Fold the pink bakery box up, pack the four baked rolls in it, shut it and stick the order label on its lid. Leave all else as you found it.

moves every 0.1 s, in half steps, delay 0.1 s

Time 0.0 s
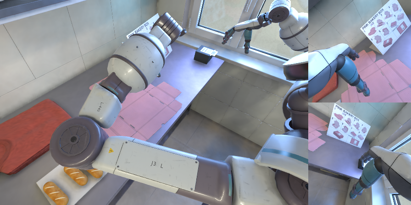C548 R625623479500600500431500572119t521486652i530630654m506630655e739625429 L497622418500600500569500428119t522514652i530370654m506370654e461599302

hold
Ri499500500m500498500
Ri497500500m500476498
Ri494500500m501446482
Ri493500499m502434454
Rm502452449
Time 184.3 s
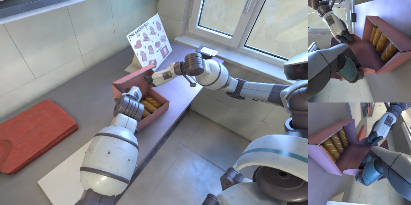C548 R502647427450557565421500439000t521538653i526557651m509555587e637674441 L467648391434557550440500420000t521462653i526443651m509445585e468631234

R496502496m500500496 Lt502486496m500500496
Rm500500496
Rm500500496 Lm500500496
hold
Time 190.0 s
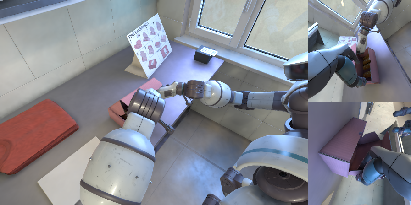C548 R500657422440527575421494439000t519540652i526557652m509556579e650688431 L496635362468592521466510406040t522484653i521401655m509446593e471621222

L503458572485468459500e457528639
L491478605486466471500e461530665
L486492625489464479500e471524672
L484498627489464483500e483514664
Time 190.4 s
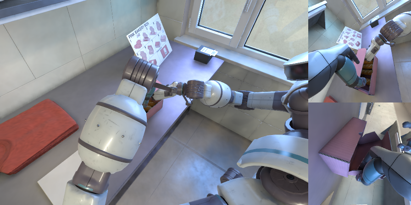C548 R500657422440527575421494439000t519540652i526557652m509556579e650688431 L497628378492599507492506401040t522484653i521401655m509446593e463626250

L485500607491470487500e493504631
L489500581493476492500
L493500545498486496500
hold
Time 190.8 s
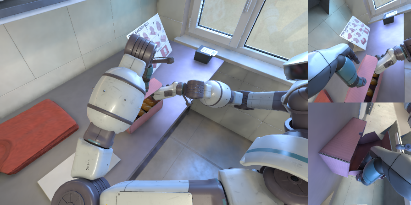C548 R500657422440527575421494439000t519540652i526557652m509556579e650688431 L496627398502600499512499401040t522484653i521401655m509446593e460628278

L496502502
hold
hold
hold
L490518503
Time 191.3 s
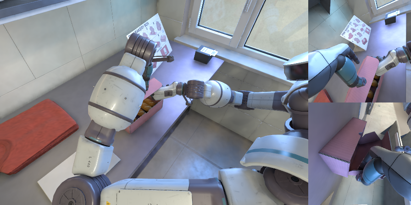C548 R500657422440527575421494439000t519540652i526557652m509556579e650688431 L495627399502600500513499401040t522484653i521401655m509446593e460628280

L480536505
L476546506500498500500
Ri501493497 L478542507
L488526505
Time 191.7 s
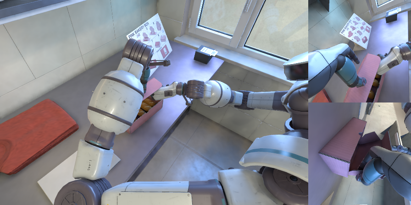C548 R500657422440527575421494439000t519540652i526557652m509556579e650688431 L492633399502600500513500401040t522484653i521401655m509446593e461631278

L494512502
Lt497497500
hold
Rt503508498i501494497 Lt496496500
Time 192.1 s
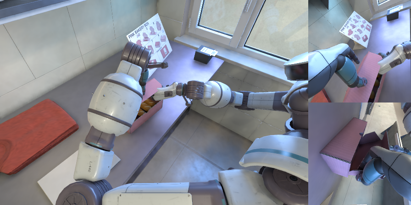C548 R500657422440526576421494439000t519540652i526557652m509556579e650688431 L491635400502600499514499401042t524485653i521401655m509446593e461632277

R500502502t501503499i500498499
R502502502t500499500i500501500 Lt495496500
R502502502 Lt495495500
R504500502t500499500 Lt494495500
R504498500t500499500i500500499
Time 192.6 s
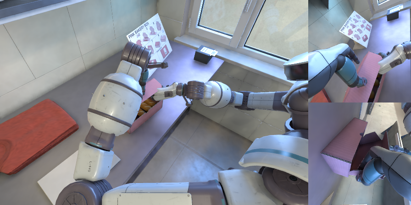C548 R501657422440526576421494439000t519539652i526560652m509556579e650688430 L491636400502600499514499401041t523485653i521401655m509446593e461632277

R506498498t501497500i500502499 Lt494495500
R506498496t501494500i498511500m500498504 Lt494496500
R513496489t502491501i497523502m500499506 Lt494496500
R544492463t502489501i497523503m500498511
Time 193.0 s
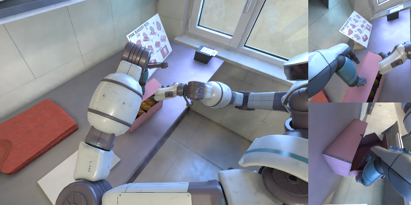C548 R502658422441526576420495440003t519536652i526563652m509556580e651688430 L491636400502600499514499401040t522483653i521401655m509446593e461632278

R574490435t501489501i497518502m500501509e541512489
R585492426496500498500t501489500i498513501m500500505
R578494439496500494500t501489500i499511500m500500503 Lt499500500
R561494488483496483500t500488500i499511500 Lt501501500
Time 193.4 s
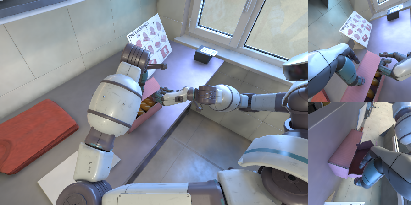C548 R514656411440527575421494439029t521523654i522589655m509555591e658691428 L491637400502600499514499401036t517480653i521401655m509446593e461633277

R549490541470492470500t500488500i500511500 Lt502502500
R556482562463490462500t500488500i500511500 Lt503502500
R572476557463488460500t500489500i500511500 Lt503502499
R552478559461490460500t500489500i500511500 L506506496
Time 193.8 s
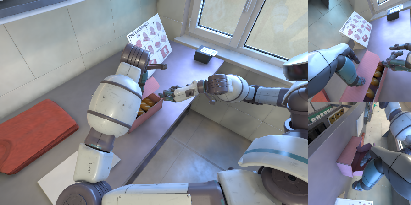C548 R527655414444550566423497436050t521508654i522603655m509554592e666678439 L490637400501600500514500401038t518482653i521401655m509446593e461633277

R507486572461492460500t500489500i500511500 L513514487504500502500t502501500
R456494585461494460500 L515522485506500502500
R420500592461498462500t500498500i500504500 L515524483506500500500i500501500
R404502591462500464500 L513526485508500499500
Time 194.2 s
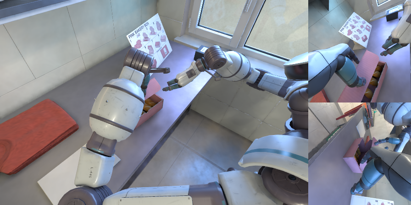C548 R531653427458579545427500432070t521494654i521616655m509554592e665660451 L493639398500600502514502401040t521483653i521400654m509446593e462634274

R402504589464500466500t500503500 L511528485512500501500
R403504585466500468500t500503500 L509522489512500501500e505508458
R407506580470500470500 Li501501500e502502476
R408508560474500476500 L500504498
